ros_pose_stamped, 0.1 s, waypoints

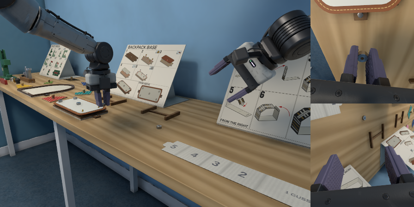R -46 -43 174, 48 59 -65, 41 50 76, 71. L 176 316 70, -1 0 -100, 52 -85 0, 17. Base. Camera -569 145 275, 96 -2 -27, -3 -100 -1
right_pose: {position: {x: -0.0460, y: -0.0430, z: 0.1739}, orientation: {x: 0.305, y: 0.854, z: 0.397, w: 0.141}}
right_gripper: {position: 0.0705}
left_pose: {position: {x: 0.1764, y: 0.3162, z: 0.0703}, orientation: {x: 0.962, y: 0.272, z: -0.004, w: 0.001}}
left_gripper: {position: 0.0167}
base: {forward: 0.0000, left: 0.0000, turn_left: 0.000}

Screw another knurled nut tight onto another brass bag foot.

right_pose: {position: {x: -0.0453, y: -0.0423, z: 0.1738}, orientation: {x: 0.305, y: 0.855, z: 0.396, w: 0.140}}
left_pose: {position: {x: 0.2296, y: 0.3369, z: 0.0678}, orientation: {x: 0.927, y: 0.374, z: 0.000, w: 0.001}}
left_gripper: {position: 0.0089}
base: {forward: 0.0001, left: 0.0001, turn_left: 0.000}
